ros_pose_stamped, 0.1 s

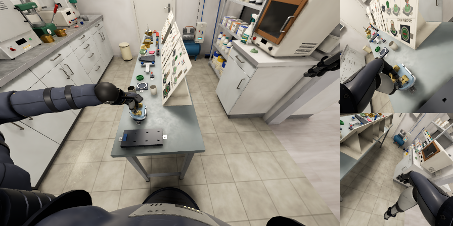R 416 -375 348, 0 0 -100, 100 0 0, 96, tips 15 -12 123, 21 106 124, 4 106 125, -13 107 122, -28 104 102. L 502 227 85, 0 0 -100, -100 7 0, 0, tips 16 -35 124, 16 -57 125, 7 -45 65, -10 -42 57, -22 -41 52. Base. Head 6 50. Camera 127 8 529, 64 7 -77, 10 -99 0
right_pose: {position: {x: 0.4163, y: -0.3749, z: 0.3484}, orientation: {x: 0.707, y: 0.707, z: 0.000, w: 0.000}}
right_gripper: {position: 0.0960}
right_thumb: {thumb_x: 0.0149, thumb_y: -0.0121, thumb_z: 0.1231}
right_index: {index_x: 0.0211, index_y: 0.1057, index_z: 0.1242}
right_middle: {middle_x: 0.0039, middle_y: 0.1063, middle_z: 0.1253}
right_ring: {ring_x: -0.0125, ring_y: 0.1067, ring_z: 0.1216}
right_little: {little_x: -0.0281, little_y: 0.1044, little_z: 0.1022}
left_pose: {position: {x: 0.5024, y: 0.2274, z: 0.0846}, orientation: {x: 0.682, y: -0.731, z: -0.001, w: 0.001}}
left_gripper: {position: 0.0005}
left_thumb: {thumb_x: 0.0159, thumb_y: -0.0353, thumb_z: 0.1238}
left_index: {index_x: 0.0160, index_y: -0.0567, index_z: 0.1252}
left_middle: {middle_x: 0.0066, middle_y: -0.0448, middle_z: 0.0648}
left_ring: {ring_x: -0.0103, ring_y: -0.0424, ring_z: 0.0570}
left_little: {little_x: -0.0218, little_y: -0.0412, little_z: 0.0518}
base: {forward: 0.0000, left: 0.0000, turn_left: 0.000}
head: {pan: 0.105, tilt: 0.872}

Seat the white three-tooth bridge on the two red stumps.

right_pose: {position: {x: 0.4165, y: -0.3750, z: 0.3483}, orientation: {x: 0.707, y: 0.707, z: 0.000, w: 0.000}}
right_thumb: {thumb_x: 0.0149, thumb_y: -0.0120, thumb_z: 0.1231}
left_pose: {position: {x: 0.5039, y: 0.2272, z: 0.0838}, orientation: {x: 0.682, y: -0.732, z: -0.001, w: 0.002}}
left_gripper: {position: 0.0000}
left_thumb: {thumb_x: 0.0171, thumb_y: -0.0422, thumb_z: 0.1218}
left_index: {index_x: 0.0167, index_y: -0.0504, index_z: 0.1236}
left_middle: {middle_x: 0.0066, middle_y: -0.0449, middle_z: 0.0648}
left_ring: {ring_x: -0.0105, ring_y: -0.0417, ring_z: 0.0576}
left_little: {little_x: -0.0214, little_y: -0.0412, little_z: 0.0518}
head: {pan: 0.102, tilt: 0.869}
